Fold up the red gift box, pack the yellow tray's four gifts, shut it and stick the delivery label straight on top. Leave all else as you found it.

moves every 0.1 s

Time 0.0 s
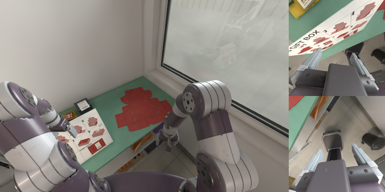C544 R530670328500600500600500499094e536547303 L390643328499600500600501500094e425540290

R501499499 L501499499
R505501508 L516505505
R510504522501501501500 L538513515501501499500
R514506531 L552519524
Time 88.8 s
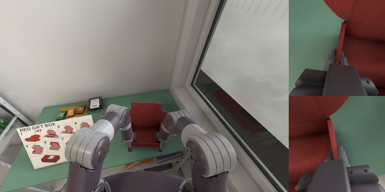C543 R530711363505588548600496496015e532594317 L470709365495585552600506498016e469593323

L500511500
hold
L500511500502500502490
hold
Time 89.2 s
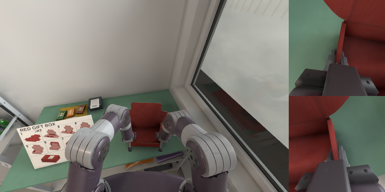C543 R531711363505588548600496496015e532594317 L470709365495585552600506498016e469593324

hold
L500510500503501502500
hold
L500511500
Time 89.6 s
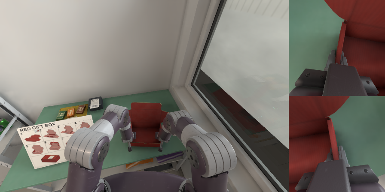C543 R531711363505588548600496496015e532594317 L470709365496586552600505498015e468593323

L500511500503501503508
hold
hold
hold
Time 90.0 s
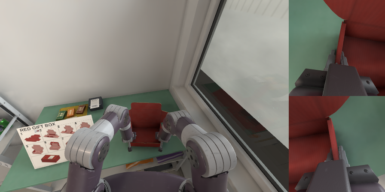C543 R531711363505588548600496496015e532594317 L470709365496585552600506498016e469593324

hold
hold
R502499498504501496500 L499501498503499502500
R503494497506501495517 L498491496502498501516
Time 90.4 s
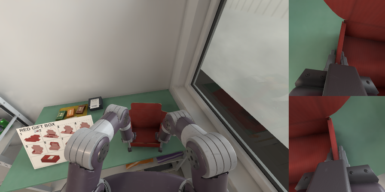C544 R531710362506587549600495496015e531593316 L470709364496585552600506498016e469592323

R502486498501500500500 L499482497498499498500
R500479498494499507500 L500477498493500493500
R498476498491499511500 L501476499490501491500
R500474498486499509504e518477491 L500474500485501492521
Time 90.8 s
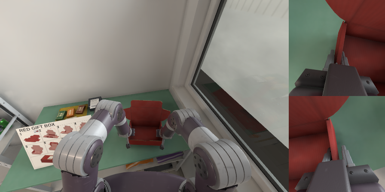C544 R530702361497591542600505497036e535586312 L470699363505591541600496497034e464583320

R504468497474499502500e510474501 L498467499475501499500e490484499
R509463496469499497504e504484506 L490464493470500504504e492473499
R521471493480500496500 L474473478481495503500
R530481490493500498494 L459486466494490501503
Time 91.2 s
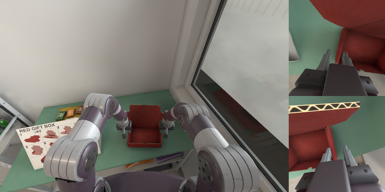C544 R536690359498599511600502497040e539578310 L462688357502599513600498502042e458572317

R534488485 L452494459499489501500
R532489481498500498494 L451494458500489501500
R528491475496500498500 L451496459501488501500
R523493467494499499496 L451498460501488501504
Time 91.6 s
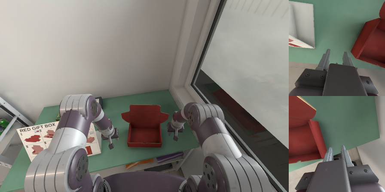C544 R548686351500600508600500497024e546572307 L442687341499599514598498519047e446565310

R517494457491499500500e509484491 L451499460502488502500e472496473
R512495449489499500500e505490498 L451500460503488503500e475500465
R509495446489498500500e505488487 L452501460502489503500
R508496452490498500496 L457501464501491502505
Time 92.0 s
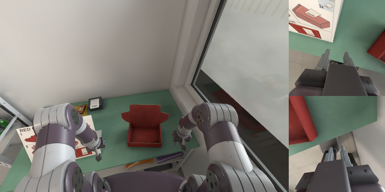C544 R553684330499600494600501500020e549566302 L424686326493598517594501535052e437564298

R505498469493499500500 L470500476500494502500
R502499486496500500500 L483500487500497501500
R501500495 Le508508474
L496499498e510508477
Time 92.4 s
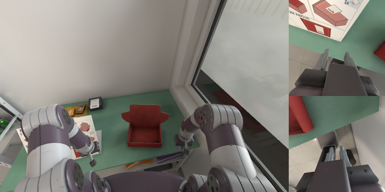C544 R554683325499599489600501500020e550564299 L418687321491598517592501538051e432564296

Le511508478
Le511508479
Le510508480
L499500499e510508480
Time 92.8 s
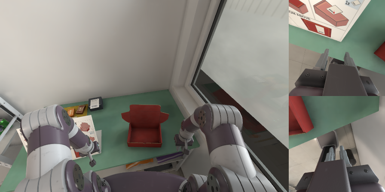C544 R554683325499599489600501500020e550564299 L418687321491598517592502539051e432564295

Le510508481
R500499498 Le510508481
Le510508481
Le510508481
Le510508481
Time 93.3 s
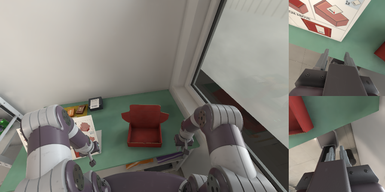C544 R554683324499599489600501500020e550564299 L418687321491598517592502539051e432564295

hold
hold
hold
B499501498
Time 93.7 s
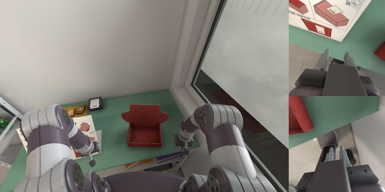C544 R554683324499599489600501500020e550564299 L417687321491598517592502539051e431564295

B497503492
B495505484
B492508477
B489511469
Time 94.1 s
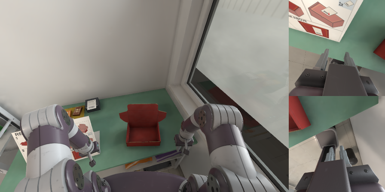C544 R554683324499599489600501500020e550564300 L417687321491598517592502539051e431564295

B487513461
B485515455
B483517449
B481519442
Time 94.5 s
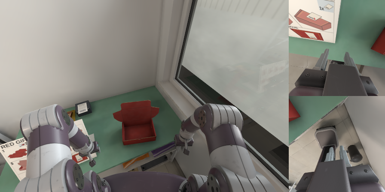C544 R554683324499599489600501500020e550564299 L417687321491598517592502539051e431564295

B480522437
B478524432
B477525427
B476526424
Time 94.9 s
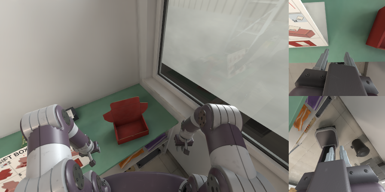C544 R554683324499599489600501500020e550564302 L417687321491598517592502539051e431564295

B475527421
B474528418
B473529416
B473529415
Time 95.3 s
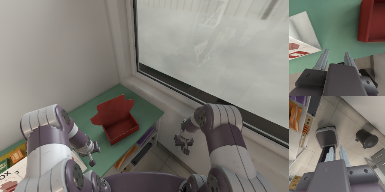C544 R554683324499599489600501500020e550564299 L417687321491598517592502539051e431564295

B473529416
R500500500 B473529416
B474529417
B474528419
